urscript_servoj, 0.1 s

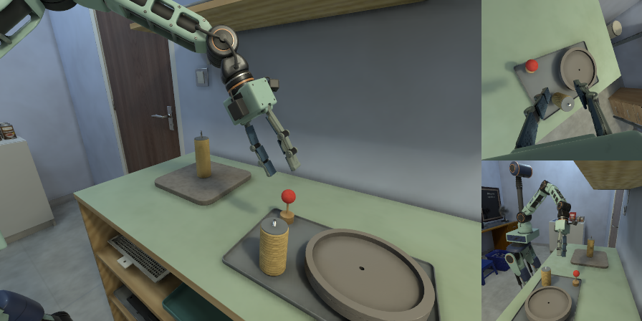R joints 5 42 -42 86 10 38 -33, 518 -438 1053, 9 -49 -87, -15 -87 48, 60. Torso joints 395. Base. Camera 96 -641 1232, 75 56 -35, 59 -80 -1
servoj([0.0907, 0.7269, -0.7415, 1.5031, 0.1663, 0.6689, -0.5793])
rq_move(145)
set_torso([0.395])
set_base([0.000, 0.000, 0.0000])

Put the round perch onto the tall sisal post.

servoj([0.0755, 0.8322, -0.7960, 1.4976, 0.0538, 0.5779, -0.6126])
